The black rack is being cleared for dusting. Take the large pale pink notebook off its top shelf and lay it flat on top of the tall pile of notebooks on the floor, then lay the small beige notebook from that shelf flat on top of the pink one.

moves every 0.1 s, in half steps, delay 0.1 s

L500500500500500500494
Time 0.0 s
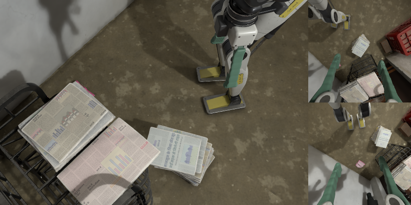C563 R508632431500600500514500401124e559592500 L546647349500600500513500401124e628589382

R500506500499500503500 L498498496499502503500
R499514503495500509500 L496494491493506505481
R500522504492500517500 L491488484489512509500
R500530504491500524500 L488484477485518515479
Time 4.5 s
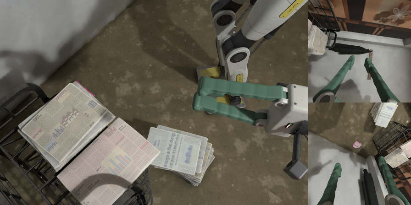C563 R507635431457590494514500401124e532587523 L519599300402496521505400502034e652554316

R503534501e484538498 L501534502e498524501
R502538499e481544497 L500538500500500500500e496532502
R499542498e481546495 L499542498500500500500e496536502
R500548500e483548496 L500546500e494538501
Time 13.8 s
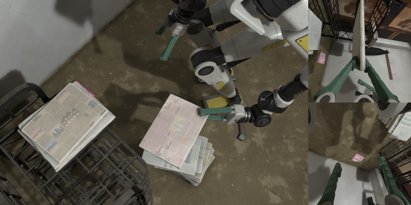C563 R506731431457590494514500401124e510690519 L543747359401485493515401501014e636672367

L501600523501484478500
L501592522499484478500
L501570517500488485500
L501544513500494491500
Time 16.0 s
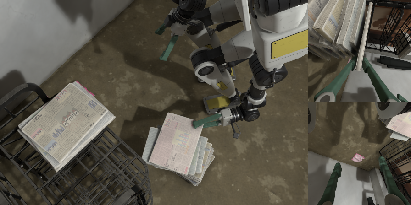C563 R506731431457590494514500401124e510690519 L545794365404517478483402498014e595694378

hold
L502506499
L502504499
hold
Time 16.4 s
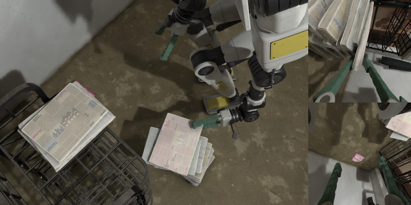C563 R506732431457590494514500401124e510690519 L545795364404520479480402496028e596694377

hold
hold
L519502505501500493500
L541502509503500488500
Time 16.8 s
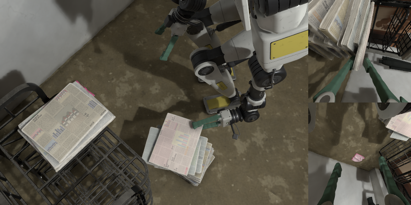C563 R506732431457590494514500401124e510690519 L545796365404521480479402496028e596694377

L559496510504500483500
L558490503501500482497
L538468486496502486500
L505444465491506495500
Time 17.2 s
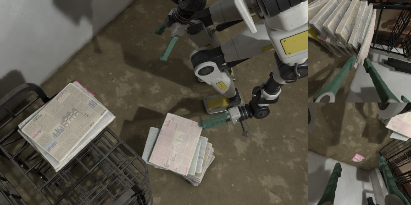C563 R506732431457590494514500401124e510690519 L557793365408534480466406495025e621683378

L487428455488508498495e578448444
L480418450485508500500e567446434
L473410448486506502495
L463410450486506502500
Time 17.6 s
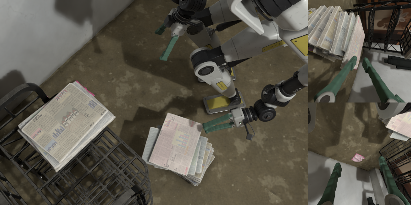C563 R506731431457590494514500401124e510689519 L553775354408534482465407506015e638670364

L455412452485508500495
L449412457485508500500
L446414460485506500500
L442416462485506500500
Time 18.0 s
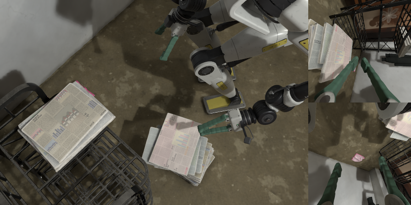C563 R506732431457590494514500401124e510689519 L543756344407533483464409519010e645659349

L438418462485506500490
L435418465483506501500
L434420468483506501500
L434422468485506500500
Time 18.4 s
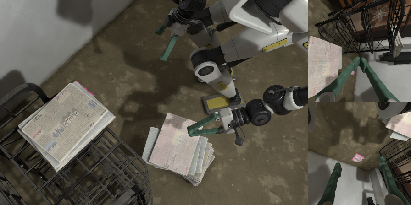C563 R506732431457590494514500401124e510689519 L528738337407532484464412532000e645652336

L432422468485506500500
L428422470485506500500
L427424473485506500500
L425426473484506498500
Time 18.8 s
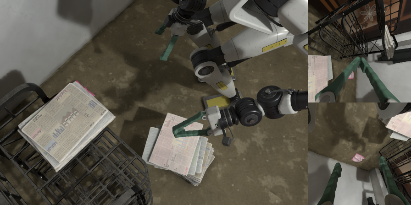C563 R506731431457590494514500401124e510689519 L515723331406531484465416542000e643649327

L426426475484506498500
L424426476484506498500
L423426479484504498500
L421428479484504498500
